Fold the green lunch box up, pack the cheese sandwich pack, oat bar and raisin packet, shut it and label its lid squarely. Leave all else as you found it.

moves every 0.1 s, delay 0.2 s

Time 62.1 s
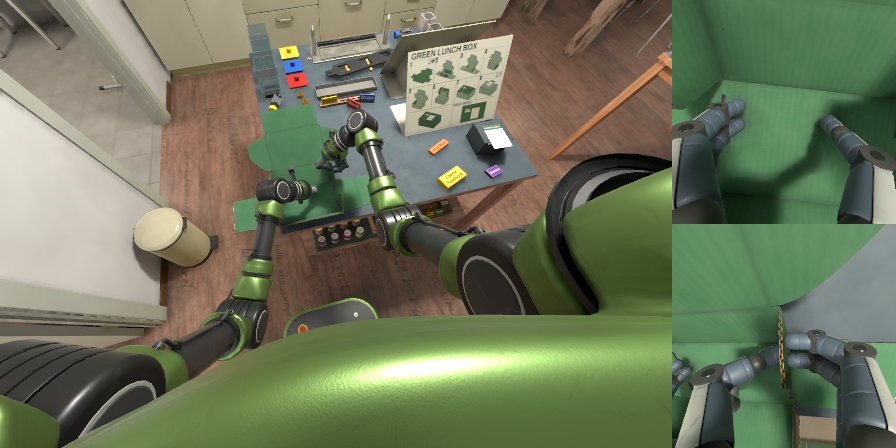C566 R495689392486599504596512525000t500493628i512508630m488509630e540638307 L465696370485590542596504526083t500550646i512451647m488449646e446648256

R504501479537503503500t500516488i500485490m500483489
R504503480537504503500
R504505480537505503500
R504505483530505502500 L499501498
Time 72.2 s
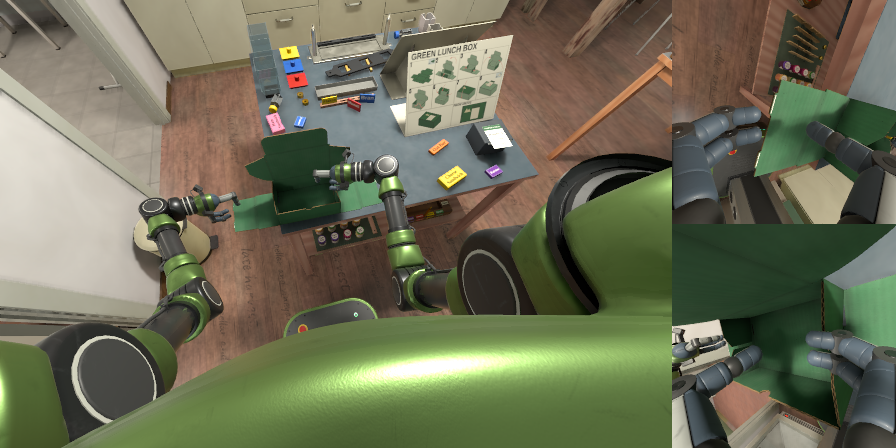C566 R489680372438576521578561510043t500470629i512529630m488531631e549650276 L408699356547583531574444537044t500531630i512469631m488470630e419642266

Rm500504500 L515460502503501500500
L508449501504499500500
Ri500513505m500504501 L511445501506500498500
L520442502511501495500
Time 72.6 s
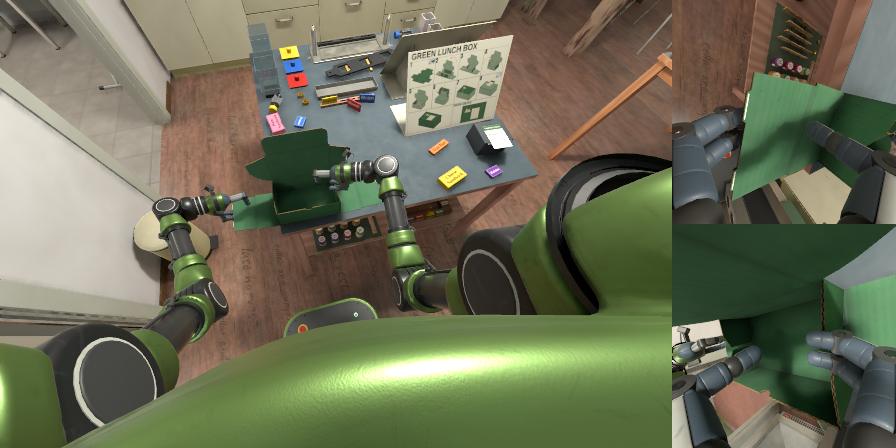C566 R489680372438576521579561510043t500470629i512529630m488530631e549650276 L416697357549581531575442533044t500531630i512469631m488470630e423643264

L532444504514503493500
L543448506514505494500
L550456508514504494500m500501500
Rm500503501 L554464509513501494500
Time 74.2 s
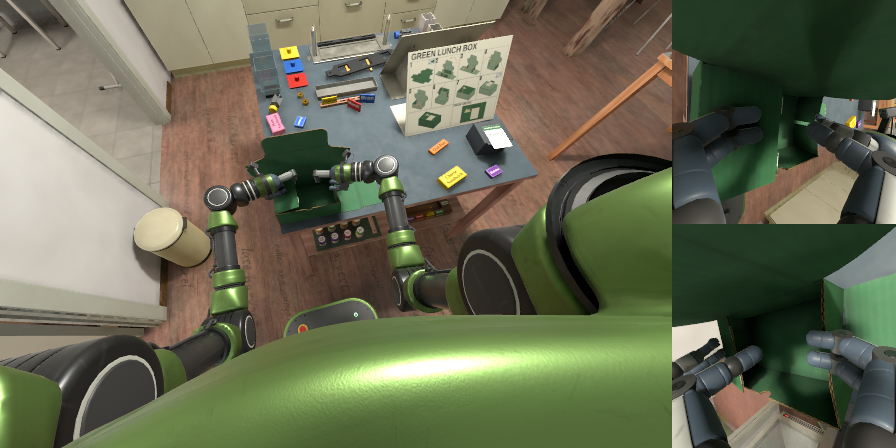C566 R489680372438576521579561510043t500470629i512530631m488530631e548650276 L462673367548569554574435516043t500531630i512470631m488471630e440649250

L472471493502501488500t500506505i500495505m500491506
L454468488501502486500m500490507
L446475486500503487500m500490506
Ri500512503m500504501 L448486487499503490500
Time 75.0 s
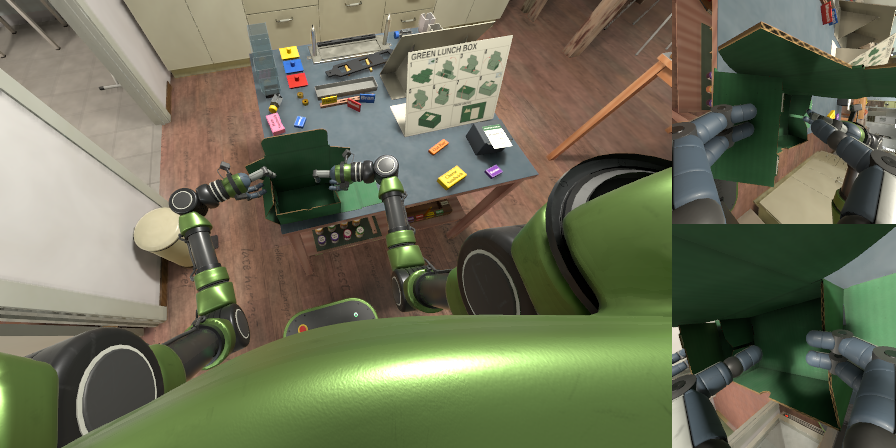C566 R489680372438576521579561510043t500470629i512530631m488529631e549650276 L445664362561560553563424514058t500537634i512464636m488460638e435649252

L462510493499497496500m500504498
L463511493499496496500m500504498
L461515492499494497500
L458519492499491497500
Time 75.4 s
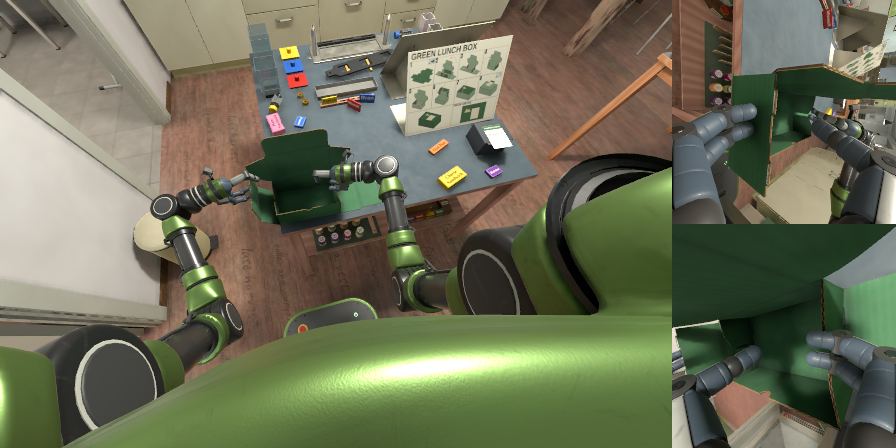C566 R489680372438576521579561510043t500470629i512530631m488529631e549650276 L432666360564557552559420514057t500537634i512464636m488461638e431648255

L464518493499490498500
Rm500505502 L477512496
L489506498
Ri500511504
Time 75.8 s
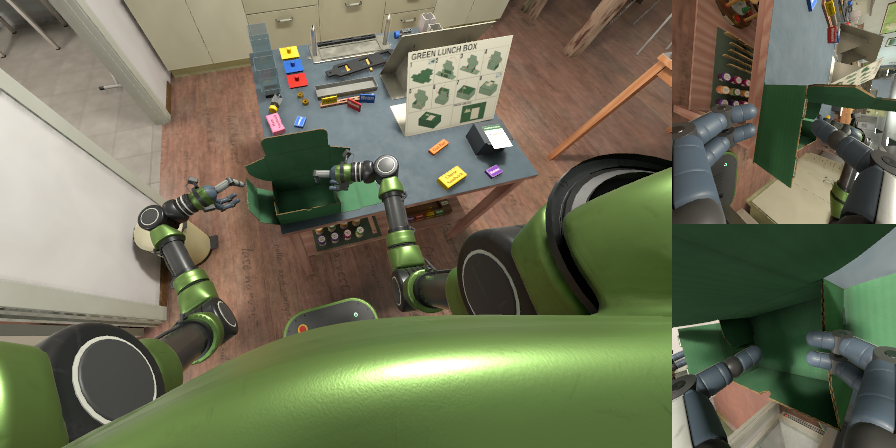C566 R489680372438576521579561510043t500470629i512530631m488529631e549650276 L420671358562555556554418520056t500537634i512464636m488463636e428647254

hold
L501500500500500500500
hold
Rm500506501 L501507500
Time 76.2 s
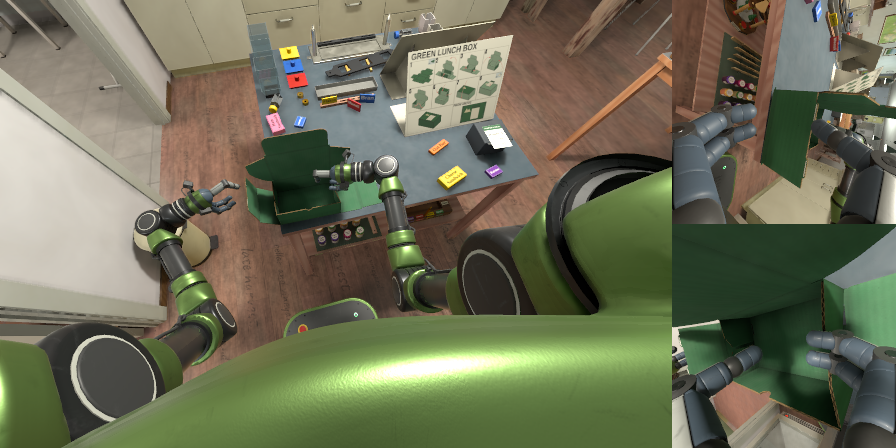C566 R489680372438576521579561510043t500470629i512530631m488529631e549650276 L417673357560555558553418522056t500537634i512464636m488464636e428647254

L500519501
L500530501
L500536501
L507531501500503500500
L518521503500506500500
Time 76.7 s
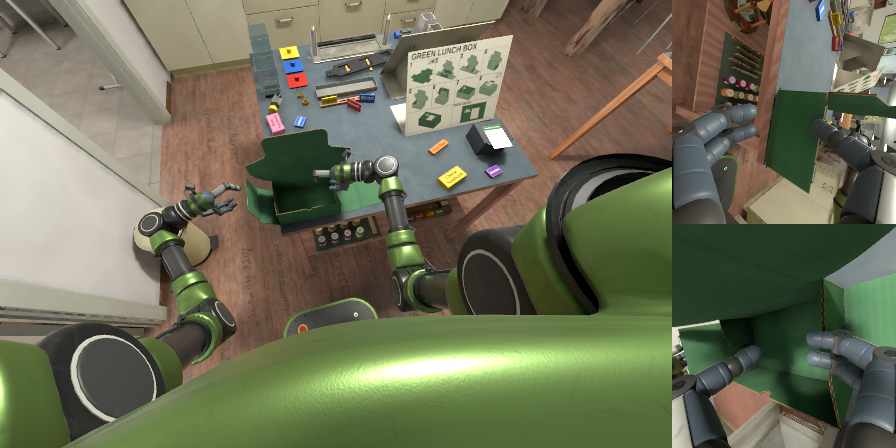C566 R489680372438576521579561510043t500470629i512530631m488530631e549650276 L417677357560555558553418522056t500537634i512464636m488464636e427647255

L530504505500510501500
Rm500505501 L540490507501512501500
L548483508502510502500
L552483509503504502500
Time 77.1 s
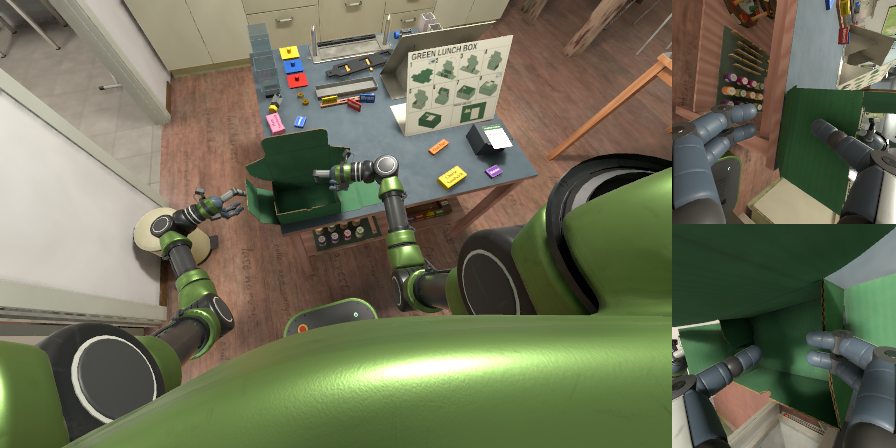C566 R489680372438576521579561510043t500470629i512530631m488530631e549650276 L421685358563554555554418519056t500537634i512464636m488464636e426646257

L555489510503499507500
L554494511502495513500t500499499i500500499m500501499
L545499509501495517500i500501499m500502498
L531501506501496519500
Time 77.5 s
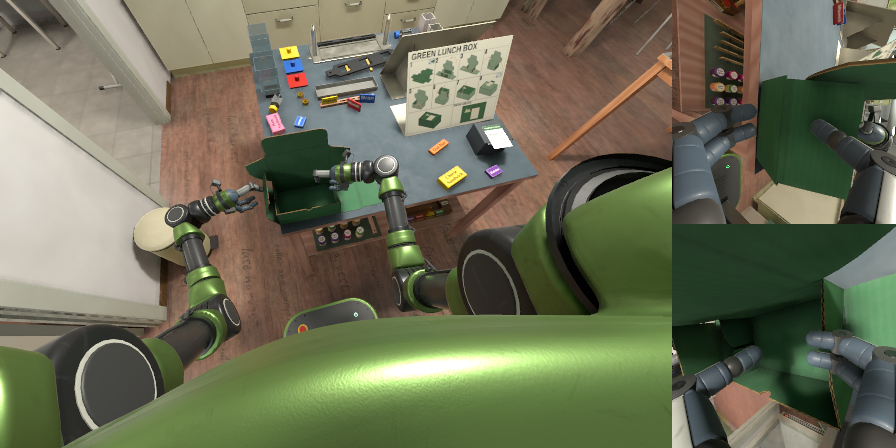C566 R489680372438576521579561510043t500470629i512529631m488530631e549650276 L436680361565555552558419513056t500537634i512464636m488464636e431647256

L518502504500497518500m500500499
L511503502500497518500
L507503502499498514500
hold
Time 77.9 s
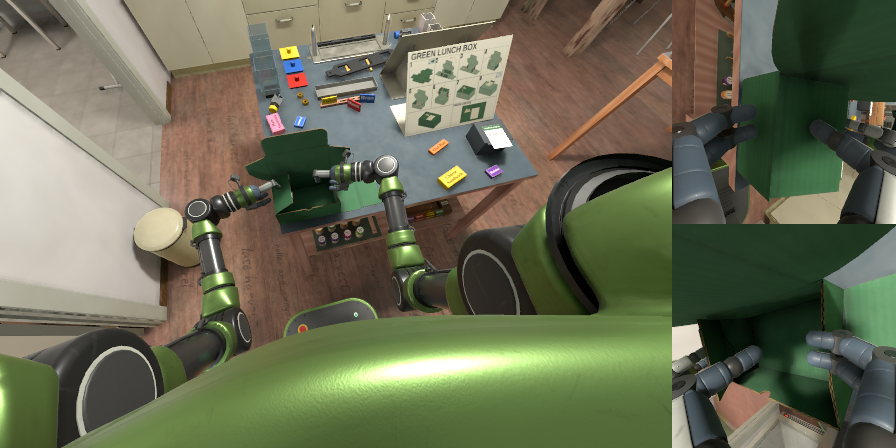C566 R489680372438576521578561510043t500470629i512529631m488530631e548650276 L447680363551566555571432515053t500535633i512465635m488465635e437649250

Lt500501500
L501501500500500502500
Ri500511505
hold
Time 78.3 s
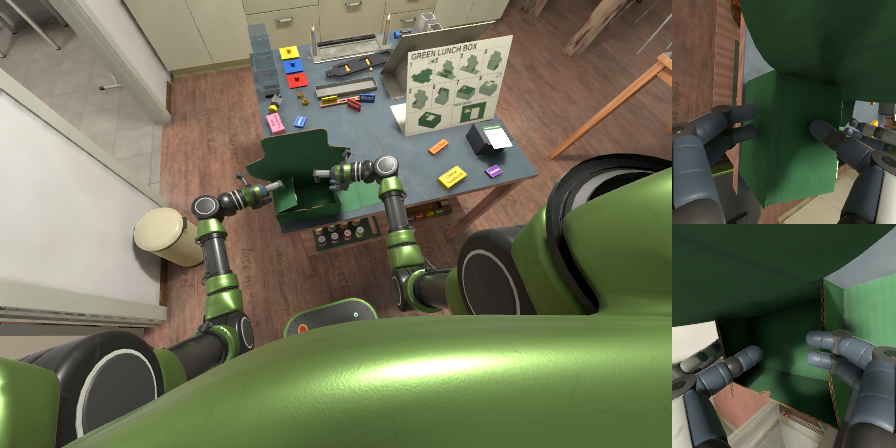C566 R489680372438576521578561510043t500470629i512529631m488530631e548650276 L448681364542572555579441517053t500536633i512465635m488465634e439650248

hold
Ri500512504m500504501
Lt500498497i500502497m500503497
L501501501500499503500t500495496i500504495m500505496
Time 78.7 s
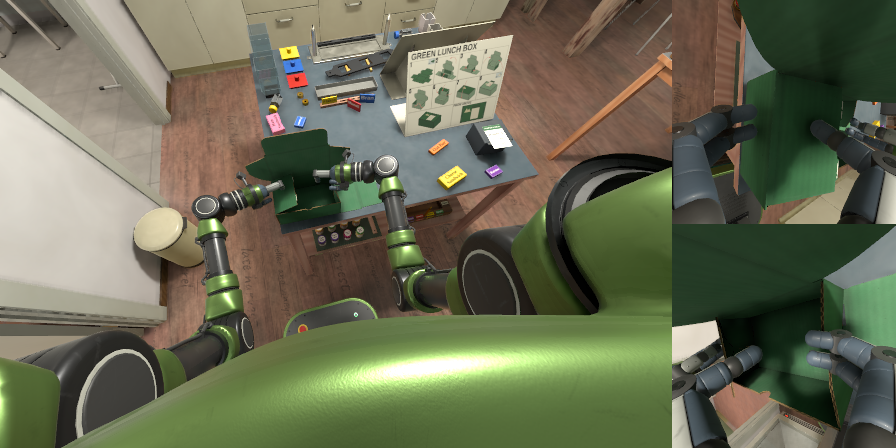C566 R489680372438576521578561510042t500470629i512529631m488530631e549650276 L448681364542572556579441517054t500536633i512465635m488465634e439650248

Ri500513504 L502503502501498507500t500495497i500504496m500505497
L502505502501498511500t500495498i500504498m500504498
L502506503501498513500t500496500i500505500m500501500
Ri500513503 L502509503501498517500t500495500i500505500
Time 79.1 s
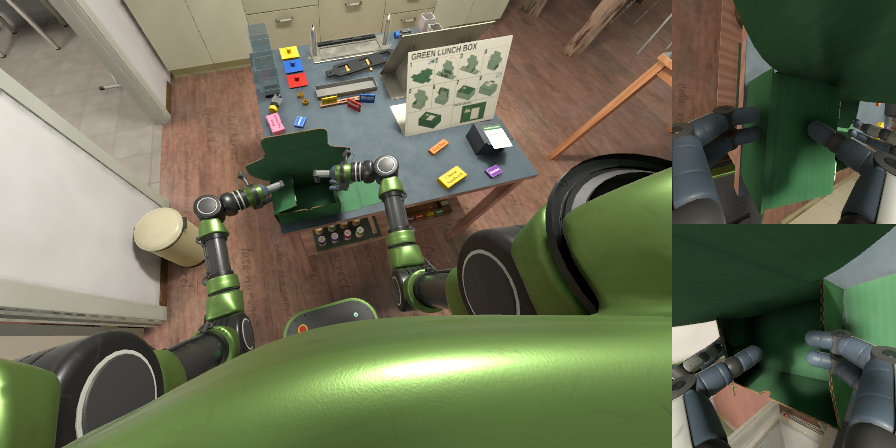C566 R489680372438576521578561510042t500470629i512529631m488530631e549650276 L449682364538573556581444518046t500532630i512469631m488469631e439650248

L502512504501497521500t500495500i500505500
L501516504499498524500t500495500i500505500
Ri500513503 L500518504497499525500t500495500i500505500
L498517504496499524500t500501500i500505500
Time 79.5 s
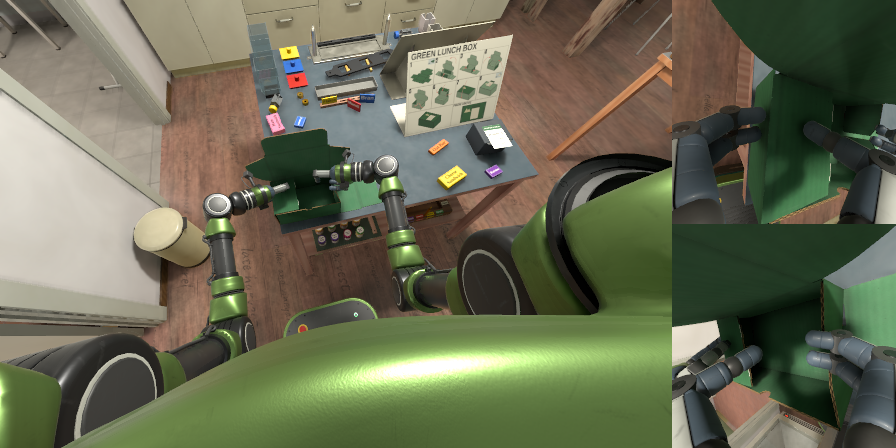C566 R489680372438576521578561510043t500470629i512529631m488530631e548650276 L449685365523578558589460519038t500528630i512475630m488470631e440650246

L498516503496499523500t500496498i500502499m500504499
L498515502495500522500
L498515501495500521500t500496499
L498515501495500520500t500497500i500501500m500502499
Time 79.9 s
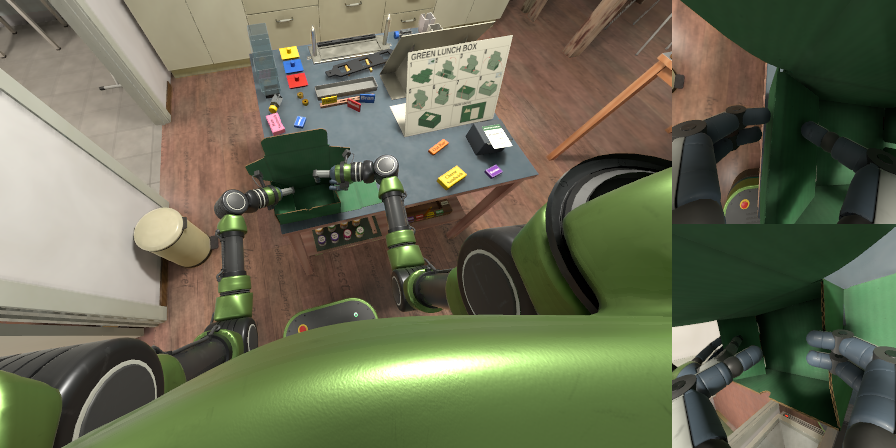C566 R489680372438576521578561510043t500470629i512530631m488530631e548650277 L448689366504583555596481521034t500526629i512479630m488471631e442650246

L498515501495500520500
L498515501i500502500m500502500
L498515501t500499501m500502500
L498512501500500496500t500498500i500502500m500502500
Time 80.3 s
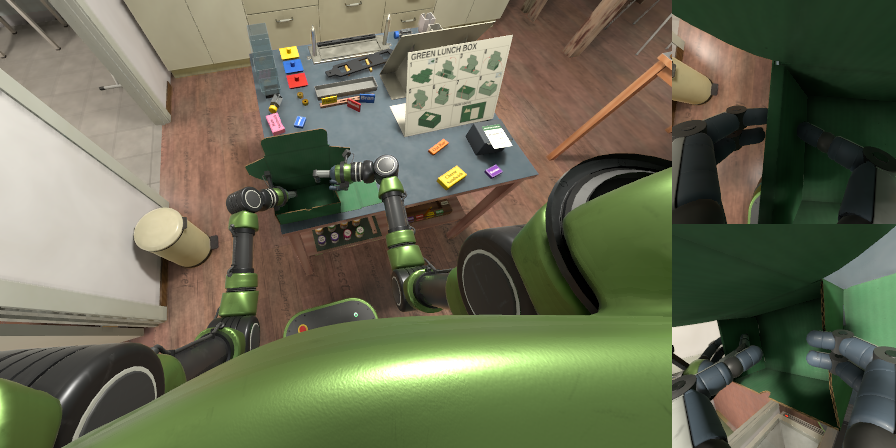C566 R489680372438576521578561510043t500470629i512530631m488530631e548650277 L447693366486585551598504521027t500521627i512480630m488474630e443650248

L498507500503500487500t500498500i500502500m500503500
L497503499504500479500t500498500i500503499
Ri500511504 L497501499505500476500t500497500m500503499
L497500500505500475500t500496499i500503499
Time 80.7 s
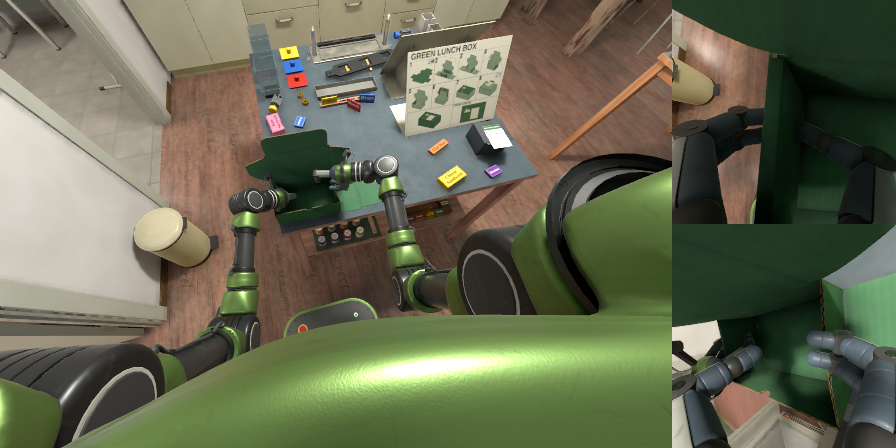C566 R489680372438576521578561510043t500470629i512530631m488530631e548650277 L446696367486585552598503521023t500519627i512481629m488477630e442650249

L497498500506500474500t500495498m500503499
L497497500506500474500t500493498i500503500
L497496500506499474500t500493497i500503500m500503499
L497496500505499480500t500491496i500504500
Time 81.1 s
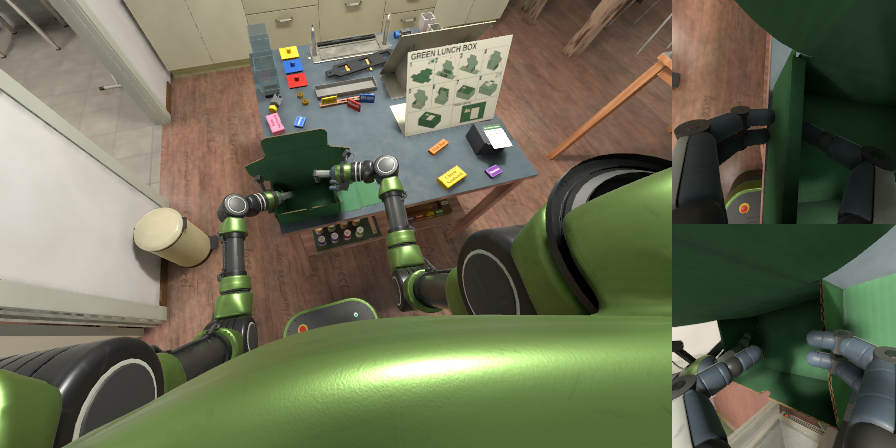C566 R489680372438576521578561510043t500470629i512530631m488530631e548650276 L447696366508583556595477520021t500520628i512483628m488480629e441650247

L497496500t500490495m500504499
L497497501500500500500t500489494i500504499
Ri500511504 L497499501498500511500t500488493m500505499
L497500501496500520500t500488493i500505499m500506499
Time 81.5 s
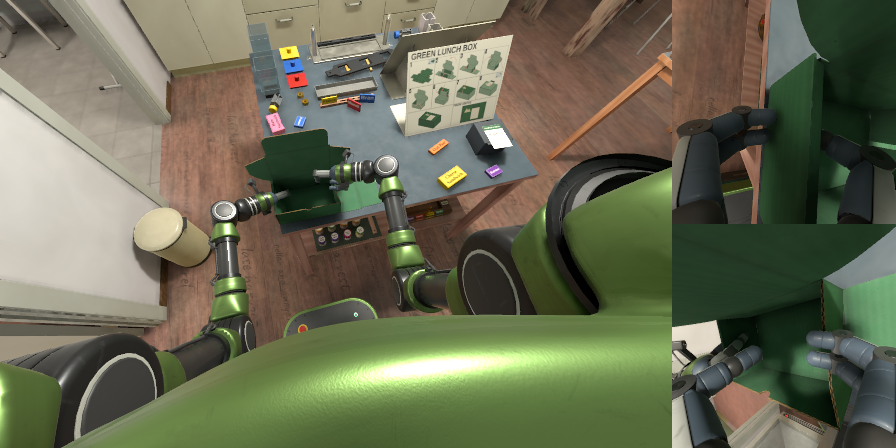C566 R489680372438576521579561510043t500470629i512530631m488530631e548650276 L447695366523577559589459520021t500520629i512484629m488479628e440650247

L497501500495500524500t500488493
L496501499494500526500t500488493i500507498m500506498
L496502499494500526500t500488493i500507497
L496502499495499520500i500508496m500505498
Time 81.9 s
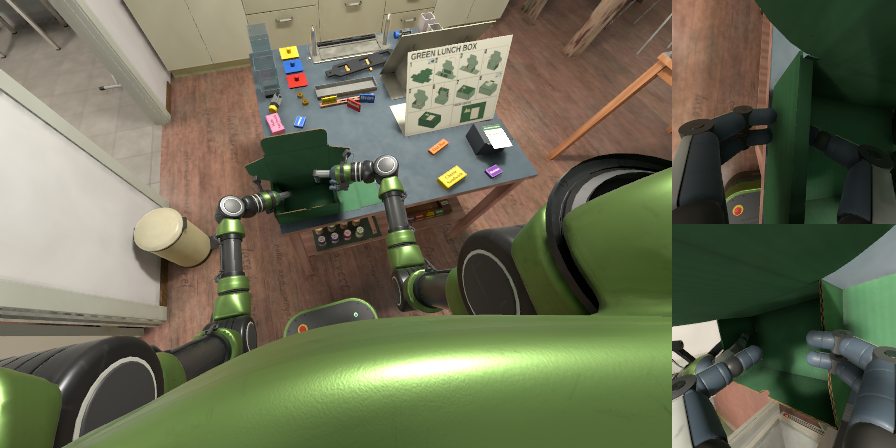C566 R489680372438576521578561510043t500470629i512530631m488529631e548650276 L446696366510582557595475520017t500518628i512485630m488482629e441650247

Lt500488494
Ri500511504 L495502499499500506500t500488494i500509495
Lm500505498
Rm500505501 Lt500488494i500510495
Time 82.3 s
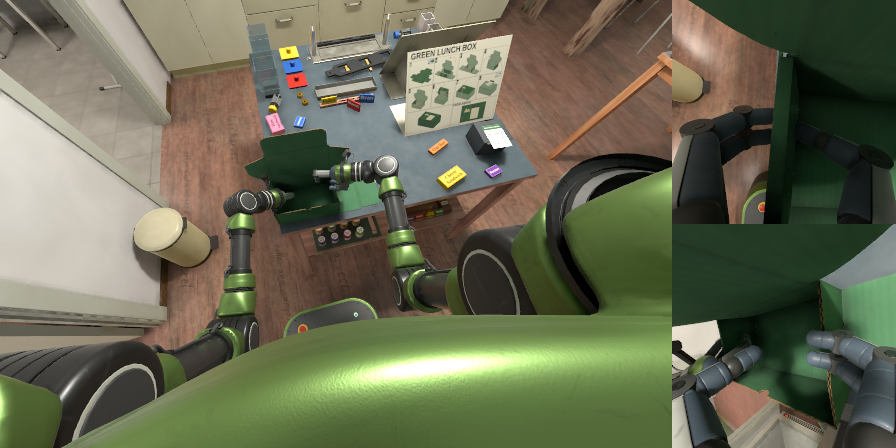C566 R489680372438576521578561510043t500470629i512530631m488529631e548650276 L445696366489585552598499522015t500516626i512485630m488484629e442650248

L496503499t500487494i500511494m500505497
Lm500505497
Lt500487493
Lt500486493i500512493m500506497
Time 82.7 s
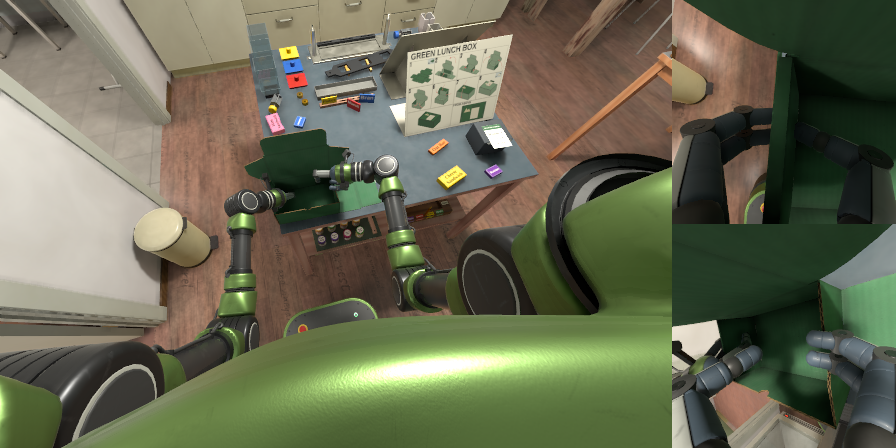C566 R489680372438576521578561510043t500470629i512530631m488529631e548650276 L445696366488584552598500522014t500516626i512485630m488485629e442650248

hold
Lm500507496
Lt500487493i500513492
Lt500487493
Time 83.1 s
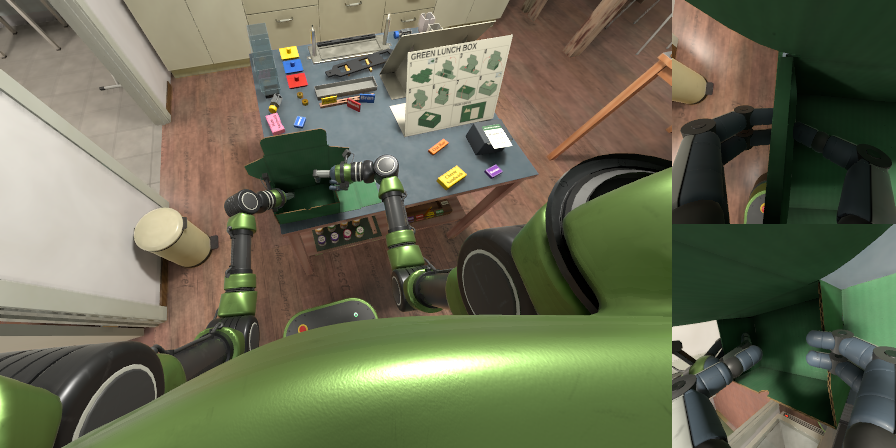C566 R489680372438576521578561510043t500470629i512530631m488529631e548650276 L445696367488584552598500522012t500514626i512486630m488485629e442650248

Ri500510504 Li500513492m500507496
hold
Lt500486493i500515492m500509496
Lt500488494i500515492m500508496
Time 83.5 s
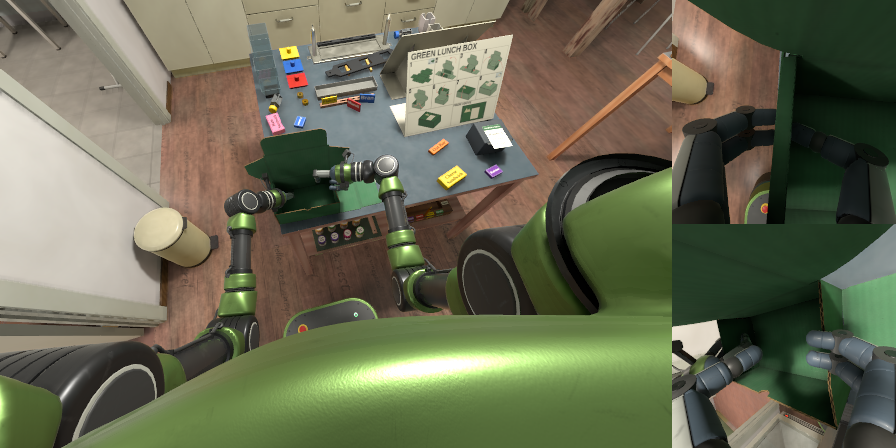C566 R489680372438576521578561510043t500470629i512529631m488529630e548650276 L445696366488584552598501522006t500511624i512488629m488487627e442650248

Lt500487494m500508497
Ri500511504 L499500499500500498500i500516491m500509496
Rm500506502 L499500499501500492500t500486492
L500500499502501485500i500516490
L500499500504501480500
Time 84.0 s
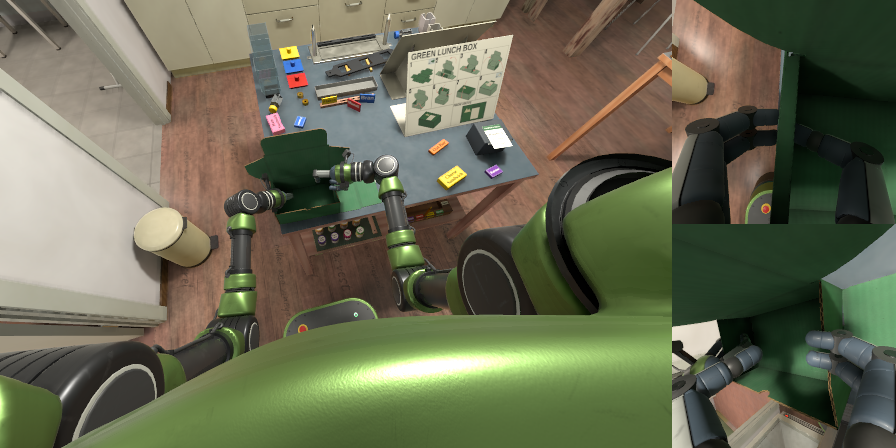C566 R489680372438576521578561510042t500470629i512529631m488529630e548650276 L445696366488584552598501522004t500510625i512489629m488489628e442650248

L500498500505501478500
L501498501505500477500
Ri500511504 L501497501505500476500m500512494
L502497501505500476500
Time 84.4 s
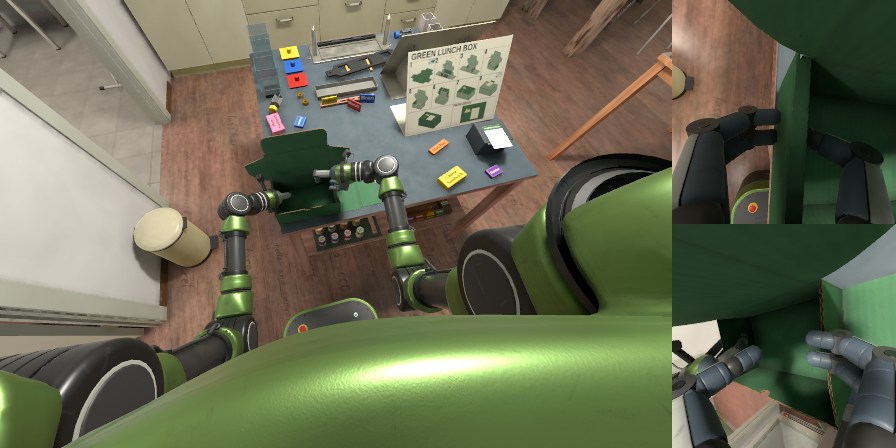C566 R489680372438576521578561510043t500470629i512529631m488530631e548650276 L445696366502584555597485521005t500510627i512489630m488487628e441650247

Ri500512504 L502497502505500477500
L502497502504500483500t500483488
L502497502502499491500t500482486
L502498501499499504500
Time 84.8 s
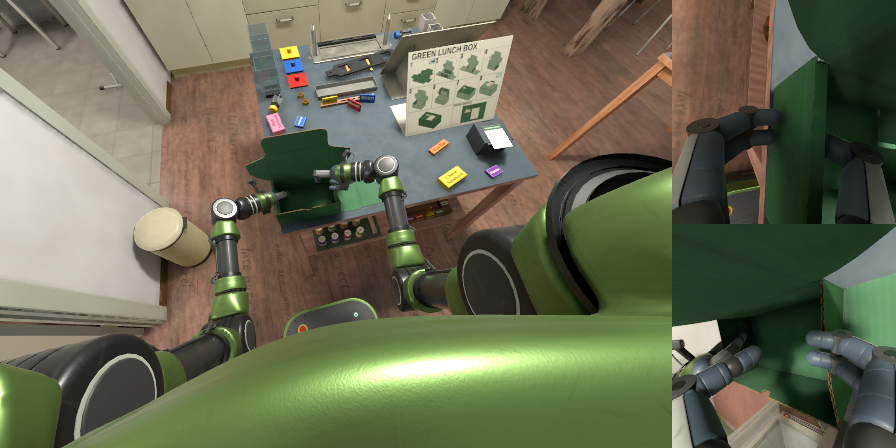C566 R489680372438576521579561510043t500470629i512529631m488530631e549650276 L446695366521579558590462519008t500512629i512489630m488485628e440650248

L501499501497499515500
L501500501495500522500
L500501500494500526500
Rm500505501 L499502500494500528500
